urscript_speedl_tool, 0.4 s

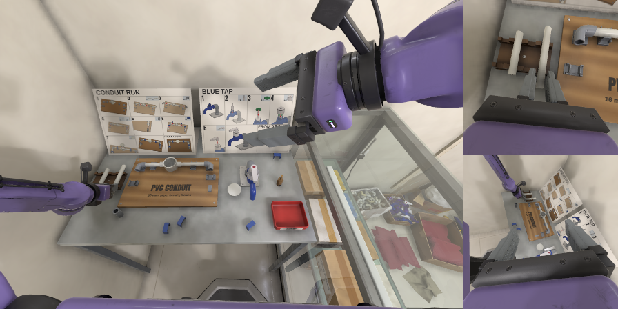R 45 182 243, -72 58 38, 19 -37 91, 94. L -482 644 362, -12 78 61, 99 14 1, 23. Base. Camera 677, 0 77 64, 100 0 0

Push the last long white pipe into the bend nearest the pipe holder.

speedl(in_tool([0.000, 0.000, 0.000, 0.00, 0.00, 0.00]), a=5) # right
rq_move(0) # right
speedl(in_tool([-0.013, 0.003, 0.015, 0.00, 0.00, 0.00]), a=5) # left
rq_move(192) # left
set_base([0.000, 0.000, 0.000])
